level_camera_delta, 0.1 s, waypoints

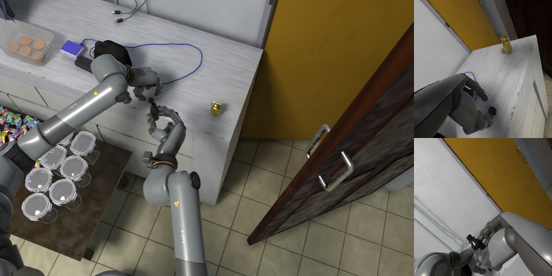R -97 878 488, -56 20 80, 82 0 58, 15, tips 18 29 123, 25 61 125, 6 59 124, -14 42 57. L -147 1047 659, 0 100 0, -81 0 -58, 16, tips 17 -24 123, 26 -69 124, 6 -44 75, -13 -40 66. Camera 1904, 4 90 43, 100 -4 0

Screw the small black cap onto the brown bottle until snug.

R500501499500500500485t506542478i498476489m500480489r500499501 L499501500500501499492t500492499i499506499m500500498r500500498
